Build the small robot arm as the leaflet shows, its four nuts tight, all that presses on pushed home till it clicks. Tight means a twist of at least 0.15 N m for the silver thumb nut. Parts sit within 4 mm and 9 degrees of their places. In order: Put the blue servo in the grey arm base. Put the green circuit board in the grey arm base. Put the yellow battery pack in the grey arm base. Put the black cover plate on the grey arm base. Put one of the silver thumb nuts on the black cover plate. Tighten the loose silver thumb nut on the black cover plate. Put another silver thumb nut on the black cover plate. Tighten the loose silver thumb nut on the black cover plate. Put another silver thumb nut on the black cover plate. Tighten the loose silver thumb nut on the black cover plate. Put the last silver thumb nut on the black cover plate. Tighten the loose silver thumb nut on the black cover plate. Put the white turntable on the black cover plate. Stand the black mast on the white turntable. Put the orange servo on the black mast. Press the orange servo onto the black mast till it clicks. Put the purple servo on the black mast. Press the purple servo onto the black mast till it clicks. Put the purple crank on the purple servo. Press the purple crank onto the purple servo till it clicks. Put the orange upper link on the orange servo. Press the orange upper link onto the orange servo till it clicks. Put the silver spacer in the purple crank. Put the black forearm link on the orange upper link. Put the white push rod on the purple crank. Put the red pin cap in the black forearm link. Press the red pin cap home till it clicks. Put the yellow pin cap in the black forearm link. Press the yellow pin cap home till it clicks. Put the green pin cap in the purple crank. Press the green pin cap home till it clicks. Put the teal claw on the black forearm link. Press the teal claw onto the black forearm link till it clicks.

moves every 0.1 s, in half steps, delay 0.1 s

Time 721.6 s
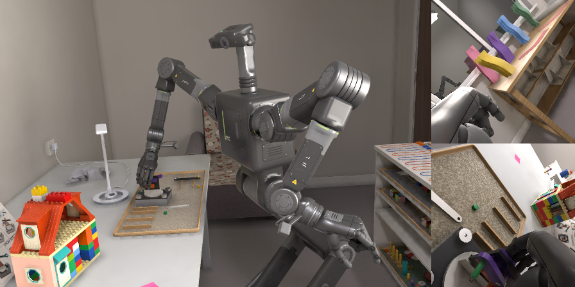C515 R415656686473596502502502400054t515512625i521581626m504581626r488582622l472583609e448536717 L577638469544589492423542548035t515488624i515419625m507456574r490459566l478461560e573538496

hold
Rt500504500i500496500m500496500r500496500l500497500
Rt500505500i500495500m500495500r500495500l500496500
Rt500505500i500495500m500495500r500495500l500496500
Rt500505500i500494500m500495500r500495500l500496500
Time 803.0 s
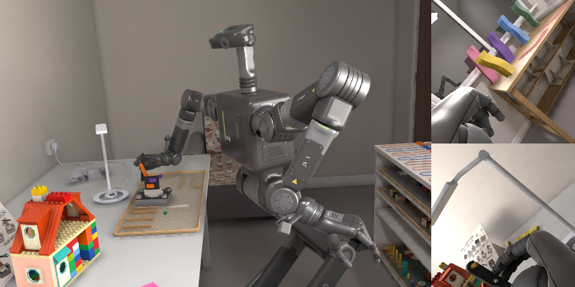C515 R408637700495496400400493505011t515532624i524558626m507558625r490542556l478542551e467576741 L577637469544589491423542548035t515488624i515419625m507456574r490459566l478461560e573538496

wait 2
R498500496
R497500492
R497500489497500500500
R498500490
hold
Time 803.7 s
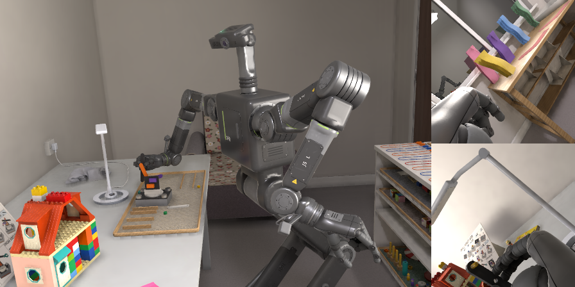C515 R408637699495495400400493505011t515532624i524558626m507558625r490542556l478542551e467576741 L577637469544589491423543548035t515488624i515419625m507456574r490459566l478461560e573538496

hold
hold
R497498497
R496498496503500500500
R497498494
R498498496
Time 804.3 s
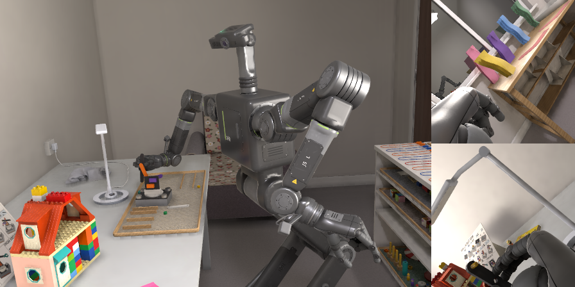C515 R408637698495496400400493505011t515532624i524558626m507558625r490542556l478542551e467576741 L577637469544589491423543548035t515488624i515419625m507456574r490459566l478461560e573538496

R498498496
R497498494
R498498493
R498500493
hold
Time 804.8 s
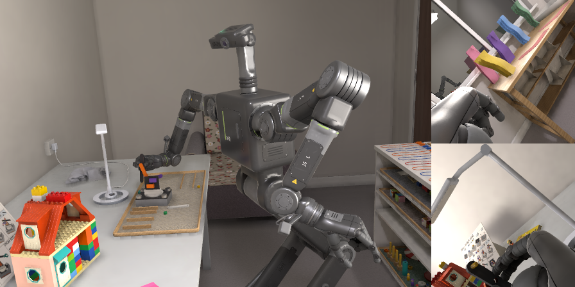C515 R408637697495496400400493505011t515532624i524558626m507558625r490542556l478542551e467576741 L577637469544589491423543548035t515488624i515419625m507456574r490459566l478461560e573538496

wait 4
R499500499
hold
hold
R499500499503500500500
R500498500507500498500
R499496501508500500500
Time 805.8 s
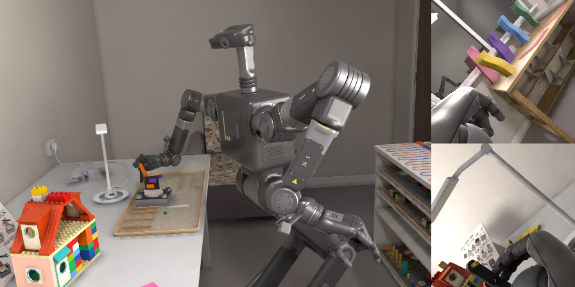C515 R407637696495497400400493505011t516532624i524558626m507558625r490542556l478542551e467576741 L577637469544589491423543548035t515488624i515419625m507456574r490459566l478461560e573538496

hold
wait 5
R500500497
hold
hold
hold
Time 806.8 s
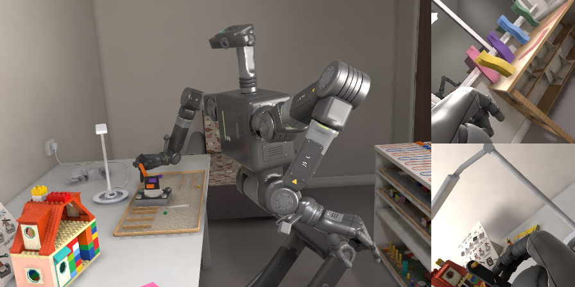C515 R408637697495500400400493505011t516532624i524558626m507558625r490542556l478542551e467574741 L577637469544589491423542548035t515488624i515419625m507456574r490459566l478461560e573538496

R497500500
hold
hold
R499498499
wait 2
R500498500
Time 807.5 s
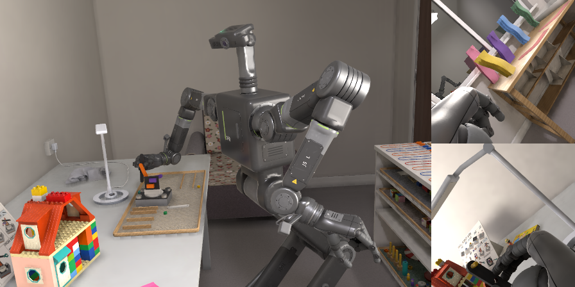C515 R408637697495500400400493505011t516532624i524558626m507558625r490542556l478542551e467574741 L577637469544589491423543548035t515488624i515419625m507456574r490459566l478461560e573538496

hold
hold
R500500497
hold
R499502499
hold
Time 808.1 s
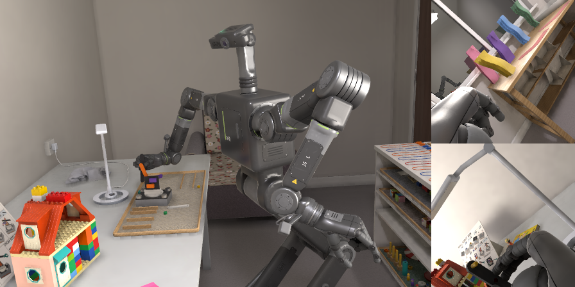C515 R408637697495500400400493505011t516532624i524558626m507558625r490542556l478542551e467574741 L577637469544589491423543548035t515488624i515419625m507456574r490459566l478461560e573538496

hold
R496500499t500517495i499491497r500501500
hold
R496498499
hold
R499496499t501518494i498493497
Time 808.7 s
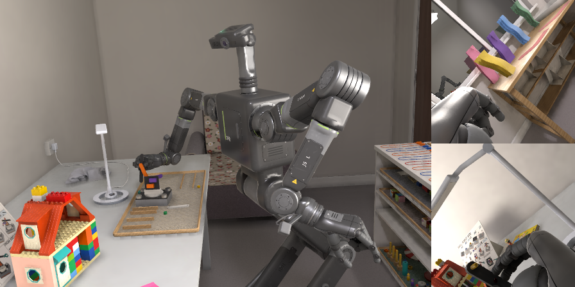C515 R407637697495500400400493505011t515532624i524557626m507559625r490543556l478542551e467574741 L577637469544589491423543548035t515488624i515419625m507456574r490459566l478461560e573538496

hold
R501498499
hold
R500500500
hold
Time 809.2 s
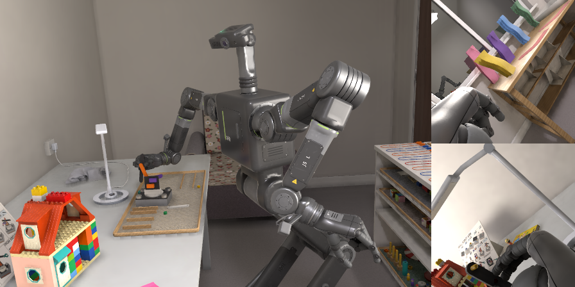C515 R408637697495500400400493505010t514532624i524557625m507559625r490543556l478542551e467573741 L577637469544589491423542548035t515488624i515419625m507456574r490459566l478461560e573538496

Rt503518494
R497500497
hold
hold
hold
R497500503499498499500
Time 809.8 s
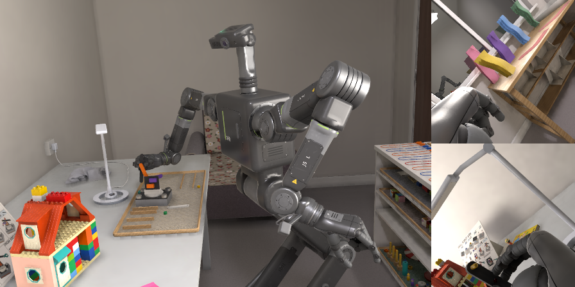C515 R408637697495500400400493505010t515532624i524557625m507558625r490543556l478542551e467574741 L577637469544589491423543548035t515488624i515419625m507456574r490459566l478461560e573538496

R497500506499496499500
R499500507499494499500
R499500507499494499500
hold
R497500500500498500500
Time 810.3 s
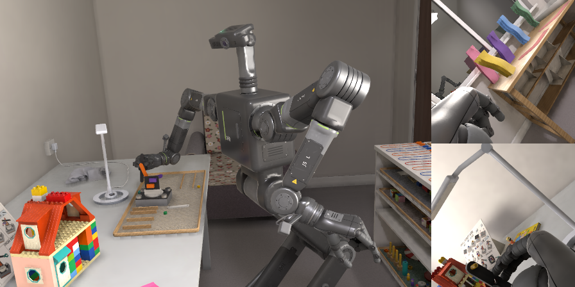C515 R408637698499499400400494501010t515532624i524557625m507558625r490543556l478542551e467575741 L577637469544589491423543548035t515488624i515419625m507456574r490459566l478461560e573538496

hold
hold
hold
R499498499500498500500
R499498499500494500500
R497498497501494501500
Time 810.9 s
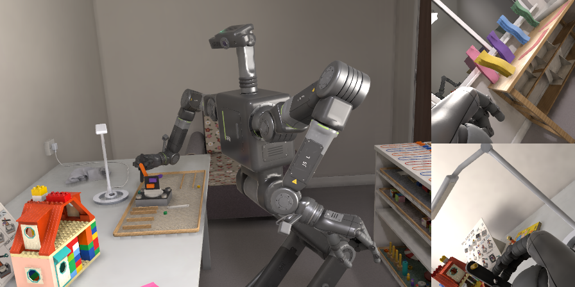C515 R408637698500498400400494500010t515532624i524557625m507558625r490543556l478542551e467576741 L577637469544589491423543548035t515488624i515419625m507456574r490459566l478461560e573538496

R498500496
R498498493
R498498493
R497498494
R497500494
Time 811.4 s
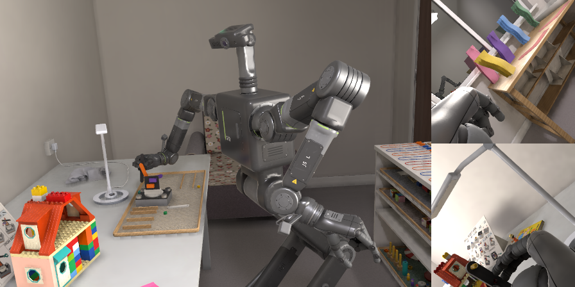C515 R408637697503499400400493497010t515532624i524557625m507558625r490543556l478542551e467576741 L577637469544589491423543548035t515488624i515419625m507456574r490459566l478461560e573538496

Rt501509497i499494498
hold
Rt499492504i501502502m500503503r500497510l501497508
Rt499496503i501499501m500500502
Rt499498502i500497501m500499502
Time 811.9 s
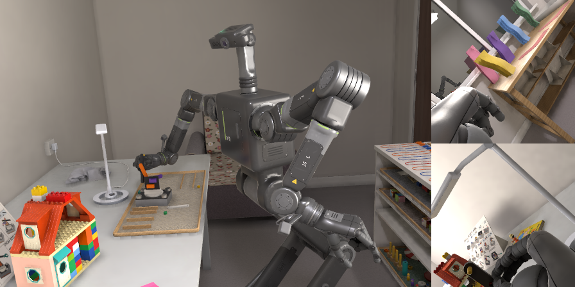C515 R407637697503499400400493497000t516544621i523553624m506552623r490543557l478542552e467576741 L577637469544589491423543548035t515488624i515419625m507456574r490459566l478461560e573538496

Rt500503501m500497501l500500502
R497498497t500503499i499499499m500500499
R497496497t501506498i499498498m500498498r500500498l500501499
R496494496r500500497l500501498
R494496497t500507498i500496499m500496499r500500497l501500497
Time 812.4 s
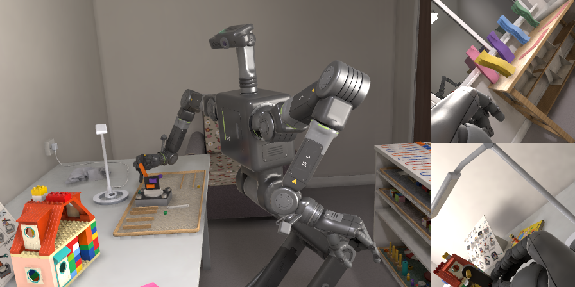C515 R407637697503499400400493497000t515542624i523551625m506552625r490540566l479539559e467576741 L577637469544589491423543548035t515488624i515419625m507456574r490459566l478461560e573538496

Rr500501498l500500498
Rr500501498
R499498499l500501499
hold
hold
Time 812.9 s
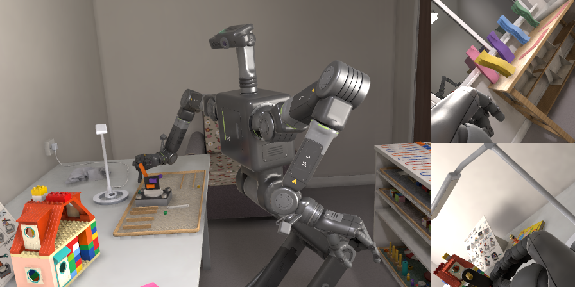C515 R407637697503499400400493497000t515543624i524550625m507551625r490541562l478540556e467576741 L577637469544589491423543548035t515488624i515419625m507456574r490459566l478461560e573538496

hold
R500496497
R501494499
R501494499
R501494499
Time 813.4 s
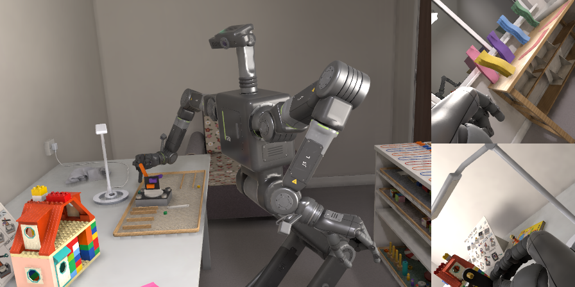C515 R407636697503499400400493497000t515543624i524550625m507551625r490541562l479540556e467575741 L577637469544589491423543548035t515488624i515419625m507456574r490459566l478461560e573538496

R501494499t501506498m499496498
R504496498t501507498i498496499r500500499l500500499
Rt501508497m499495498r500500498
Rr500501498l500500498
Rt501505498i499497498m500496498r500500499l500500499
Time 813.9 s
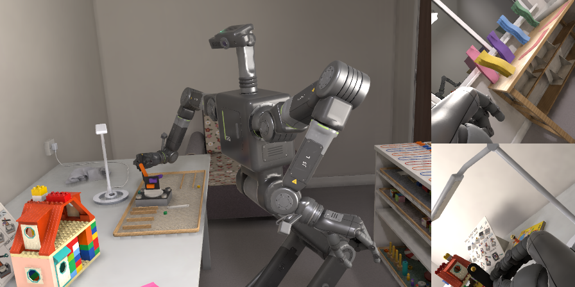C515 R408635697503499400400493497000t515544624i524550626m506551625r490541561l478540555e467574741 L577637469544589491423543548035t515488624i515419625m507456574r490459566l478461560e573538496

Rt501503499i500497499m500497499
Rt501502499i500498499m500498499l501500501
Rr500500501
R498498496
R498498493
